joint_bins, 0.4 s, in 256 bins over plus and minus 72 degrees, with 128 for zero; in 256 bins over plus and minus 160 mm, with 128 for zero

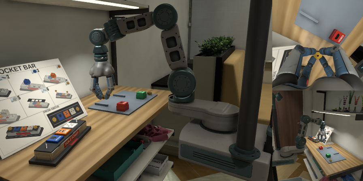R joints -2 -22 8 104 1 69 -149, 547 143 100, 0 -1 -100, -99 15 0, 20, tips 0 -19 156, 20 0 155, 0 20 156, -19 0 156. Torso joints 516. Base. Camera -160 871 392, 56 -78 -26, -82 -58 -2

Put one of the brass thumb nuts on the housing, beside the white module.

114 120 141 112 127 131 121 9 128 128 128 128 128 128 128 128 128 128 128 128 128 128 128 128
